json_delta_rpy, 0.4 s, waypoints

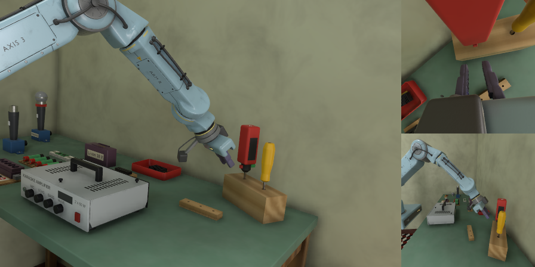R 735 -231 125, 57 -29 -77, -45 -89 0, 24. Base. Camera -45 -663 352, 82 55 -18, 57 -82 10

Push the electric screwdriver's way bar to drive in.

{"arm": {"position": {"x": 19.2, "y": -23.1, "z": -12.2}, "rotation": {"roll": 0.0, "pitch": 0.0, "yaw": 0.4}, "grip": 0.28}, "base": {"forward": 0.0, "left": -0.2, "turn_left": 0.0}}
